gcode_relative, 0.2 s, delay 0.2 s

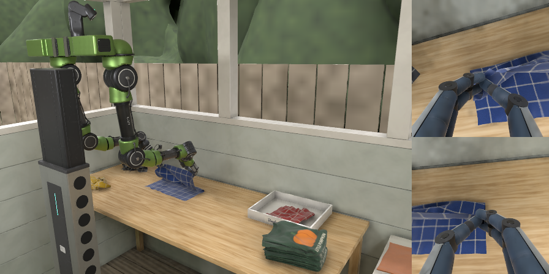R 564 -225 949, 56 0 -83, 0 -100 0, 0, tips 0 -5 146, 12 1 147, -12 3 148. L 590 89 926, 56 0 -83, -27 -94 -19, 0, tips 0 7 145, 12 -1 145, -12 -3 147. Base. Camera -909 -1473 1659, 76 60 -25, 61 -79 -2

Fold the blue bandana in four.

T1 G91 G1 X-17.6 Y1.3 Z-23.9
T2 G91 G1 X-12.6 Y1.3 Z-19.2
